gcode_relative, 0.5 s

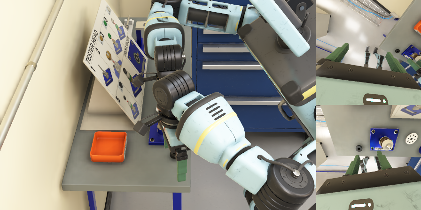R 451 -79 117, 0 0 -100, -5 -100 0, 50. L 507 190 211, 0 0 -100, 0 -100 0, 110. Base. Camera 743 1085 1091, -17 -77 -61, -97 24 -3

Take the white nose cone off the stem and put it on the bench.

T1 G91 G1 X2.3 Y-59.5 Z-20.5 A-0.4 B0.0 C-6.1 S50.1
